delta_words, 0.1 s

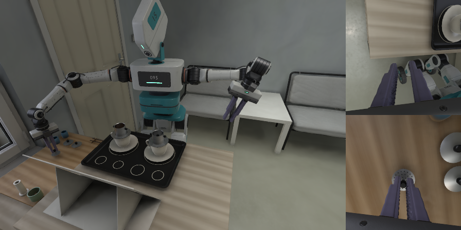R -760 717 828, 0 100 0, 65 0 76, 12. L 253 433 705, -33 94 6, -93 -34 16, 24. Base. Camera 1438, -1 50 86, 100 3 0

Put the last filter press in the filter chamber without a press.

R right 35 up 30 near 3 ccw 3 close 12 L right 0 B500500500
